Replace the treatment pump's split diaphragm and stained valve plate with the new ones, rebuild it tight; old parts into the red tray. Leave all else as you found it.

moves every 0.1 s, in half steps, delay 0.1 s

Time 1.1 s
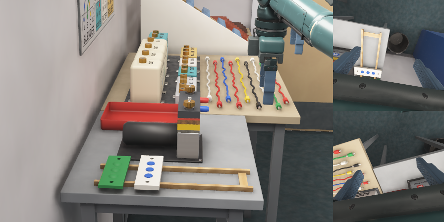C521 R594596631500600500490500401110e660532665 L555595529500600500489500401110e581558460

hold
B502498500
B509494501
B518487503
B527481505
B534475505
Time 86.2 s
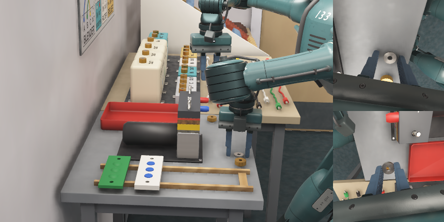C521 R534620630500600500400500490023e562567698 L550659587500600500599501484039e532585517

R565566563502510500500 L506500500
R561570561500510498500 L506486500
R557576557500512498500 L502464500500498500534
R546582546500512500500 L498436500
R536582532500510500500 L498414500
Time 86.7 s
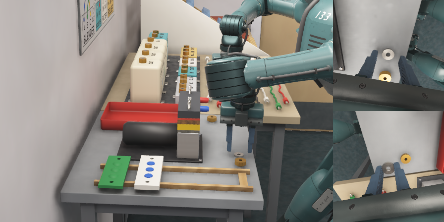C521 R551640647500600500400500501023e584574712 L551653587500600500599500485048e532583516

R519568517 L496402502500498500500
R504550506 L494400502500496500500
R500528502 L490400504500496498500
L486400505500496498500
R500500500 L480400507500496500500
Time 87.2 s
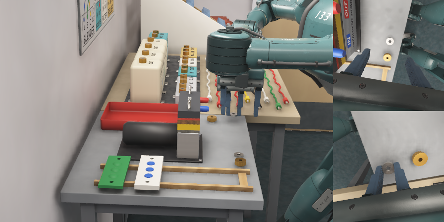C521 R555653650500600500400500504023e590579714 L549626588500600501599500487073e531570515

L471406511500496500500
L455418516500496500500
L439434521498496500500
L423466526498496500500
L413502528500496502500e497498526
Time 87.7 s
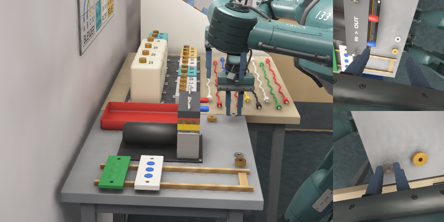C521 R555653650500600500400500504023e590579714 L538604592500600500600500491073e532558516

L415532526500496502500
L425548524500496502500
L445546519
L465536512500498502500
L482520505
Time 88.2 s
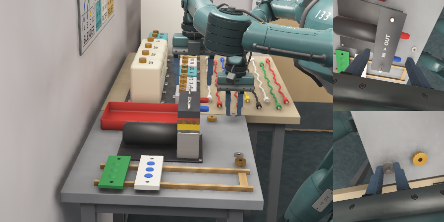C521 R555653650500600500400500504023e590579714 L519612598500600500600500494073e531561524

hold
hold
hold
R500516500 L500518500
R500532500 L502538500
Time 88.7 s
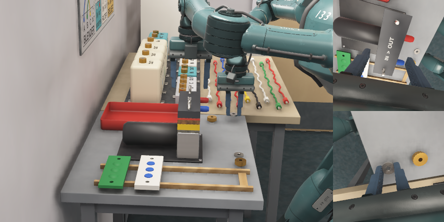C521 R555654650500600500400500504023e590579714 L517614599500600500600500494073e531563525

R500534500 L502554500
R500524500 L500562500
R500512500 L500550500
L502534500
L500518502
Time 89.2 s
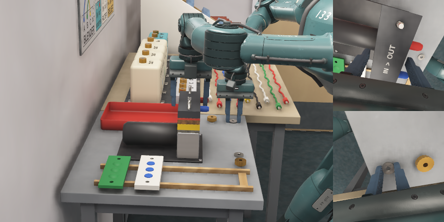C521 R555659650500600500400500505023e588581713 L518628599500600500600500495073e530569525

hold
hold
L500498500500500500460
L500498500500500500460
L500500500500500500460
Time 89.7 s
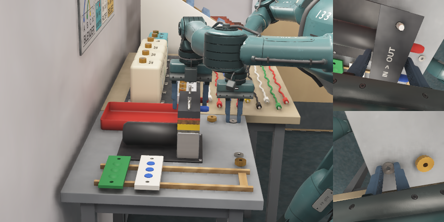C521 R555659650500600500400500505023e588581713 L518629599500600500600500495064e530570525

L500500500500500500460
L500500500500500498490
L498500500500500498490
L498500500500500500490
hold
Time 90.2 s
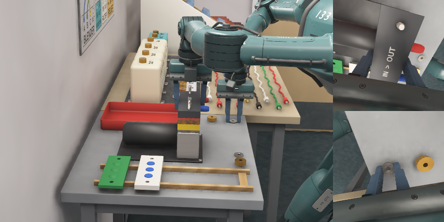C521 R555659650500600500400500505023e588581713 L518629599500600500600500495057e530570525

hold
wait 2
R500508500502500500517 L500478500
L500454500
L498434502
R492504502 L500426498
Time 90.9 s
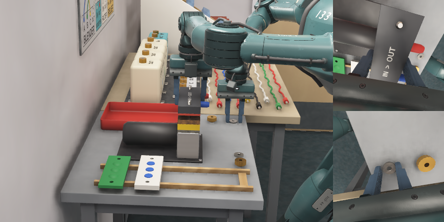C521 R556659650501600500400501505032e588581713 L518624599500600500600500495057e530568524

R492490502 L505430482
R494470500500502500534 L514444459
R498438496 L523464431
R498416494e506470506 L532486408
R487408487e490466500 L533504400
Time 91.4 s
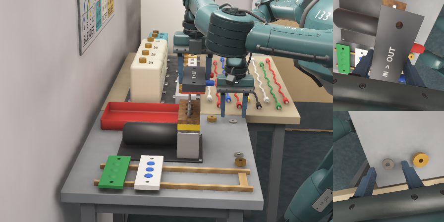C521 R554652650500600500400500505058e589579714 L521609590500600500600500494057e532560515

R477408475500500500500e470470491 L533520402500500498500
R466416460e445474483 L531534406
R457426450e431470471 L532546408
R451434442e420474460 L530558414
R445442439e420472452 L526568423
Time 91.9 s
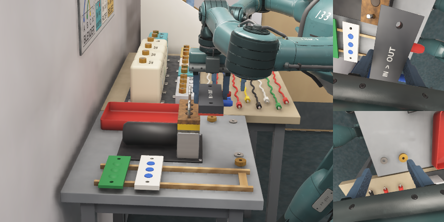C521 R547629642500600500400500505074e579571710 L529615564500600500600500494057e540565489

R443452435e421474444 L523578435
R441458433 L519586447
R438464429 L514592463
R436470429 L509590476
R437480431 L503572488e508526494
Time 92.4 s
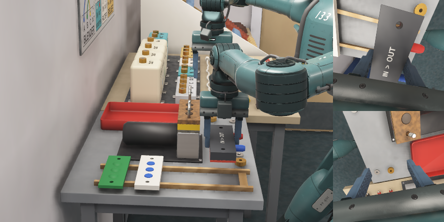C521 R532616624500600501400500505074e558564694 L535637547500600500600500495057e550576474

R441492435 L502548496
R458506452 L500522500
R475518471 L500506502
R489514489498500502500 L500498502
hold
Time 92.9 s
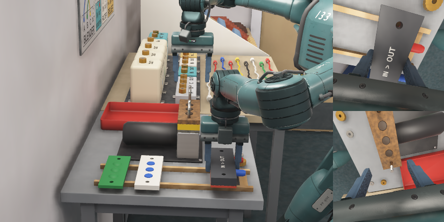C521 R518614609501600501400500505074e546563678 L535649546500600500600500495057e551581473

R500500502
hold
R500504500 L500502500
R500520500 L500516500
R500540500 L500528500
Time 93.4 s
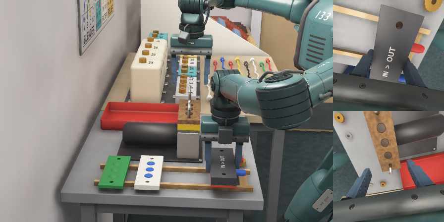C521 R518615608500600500400500505074e546564678 L535649546500600500600500495057e551581473

R500560502 L500530500
R500570502 L500522500
R500558500 L500510500
R500538500
R500518500
